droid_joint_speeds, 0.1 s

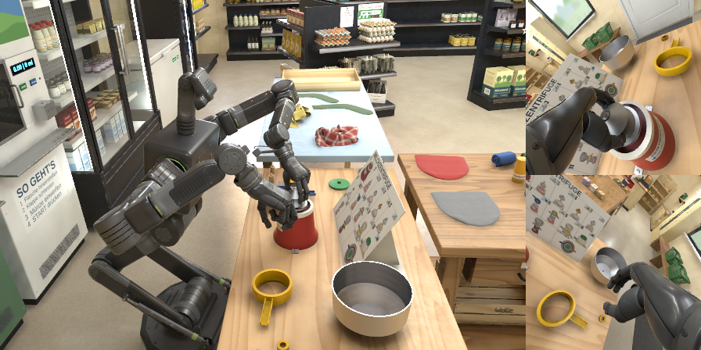R joints 146 77 -105 110 -85 81 -156, 459 -361 301, 0 0 -100, 99 17 0, 26, tips 15 26 124, 24 67 126, 6 67 125, -10 40 66, -21 39 60. L joints 124 33 -105 125 66 -53 66, 441 -2 168, 8 -7 -99, -77 64 -10, 49, tips 15 -14 124, 24 -81 125, 6 -74 124, -10 -43 56, -22 -42 51. Torso joints 174. Base. Camera 678 -1235 922, -24 85 -47, 97 25 -4

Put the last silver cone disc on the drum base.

[0.00, 0.00, 0.00, 0.00, 0.00, 0.00, 0.00, 0.73, 0.000, 0.000, 0.000, 0.000, 0.000, 0.000, 0.000, 0.000, 0.000, 0.000, 0.000, 0.000, 0.000, 0.000, 0.000, -0.02, -0.02, -0.01, -0.02, -0.03, 0.00, 0.02, 0.41, 0.008, 0.054, 0.000, 0.000, -0.033, 0.001, 0.000, -0.056, 0.001, 0.000, 0.000, 0.000, -0.003, 0.010, 0.010, 0.000, 0.000, 0.000, 0.00]
